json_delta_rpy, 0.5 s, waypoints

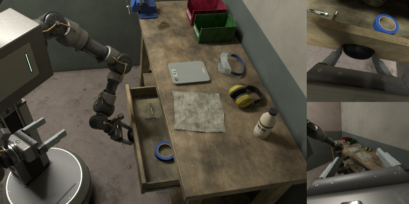R 445 -93 602, 10 99 -7, 94 -7 34, 110. L 430 329 41, 51 51 -70, 70 -71 -1, 92. Camera 980 -393 1406, -32 56 -77, 82 57 6

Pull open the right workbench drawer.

{"right": {"position": {"x": -1.9, "y": 0.1, "z": 0.6}, "rotation": {"roll": 0.0, "pitch": -0.1, "yaw": 0.0}}, "left": {"position": {"x": -88.1, "y": -82.4, "z": 1.6}, "rotation": {"roll": -3.6, "pitch": 2.7, "yaw": -0.5}, "grip": 0.75}}
